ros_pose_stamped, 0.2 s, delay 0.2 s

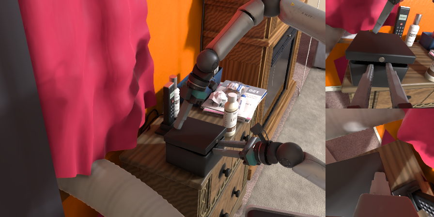R 500 -345 124, 43 6 -90, 29 -96 7, 0. L 399 -236 90, 53 -78 -34, -76 -61 21, 26. Camera 817 593 798, -23 -82 -53, -96 28 -1
right_pose: {position: {x: 0.4996, y: -0.3453, z: 0.1241}, orientation: {x: 0.964, y: 0.149, z: 0.221, w: 0.002}}
right_gripper: {position: 0.0000}
left_pose: {position: {x: 0.3993, y: -0.2363, z: 0.0900}, orientation: {x: 0.761, y: -0.299, z: 0.476, w: 0.323}}
left_gripper: {position: 0.0258}

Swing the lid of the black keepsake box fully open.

right_pose: {position: {x: 0.4890, y: -0.3608, z: 0.1357}, orientation: {x: 0.968, y: 0.149, z: 0.201, w: -0.020}}
left_pose: {position: {x: 0.4063, y: -0.2405, z: 0.1137}, orientation: {x: 0.719, y: -0.396, z: 0.497, w: 0.281}}
